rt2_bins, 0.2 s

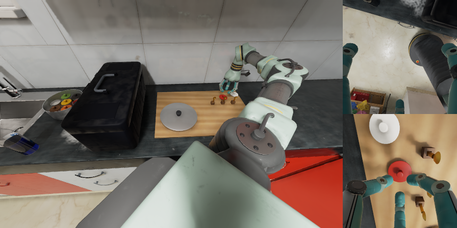R 227 -780 78, 0 0 -100, -26 97 0, 28, tips 0 -22 147, 19 11 147, -19 11 146. L 521 191 435, 0 0 -100, 0 -100 0, 142, tips 0 82 147, 71 -41 147, -71 -41 147. Base. Head -48 48. Camera 77 -61 544, 45 -50 -75, -74 -67 0

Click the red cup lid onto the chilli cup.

0 128 128 118 128 128 128 205 128 128 128 127 128 128 128 128 128 128 128 128 128 128 128 0 128 128 128 128 128 128 128 128 128 128 128 128 128 128
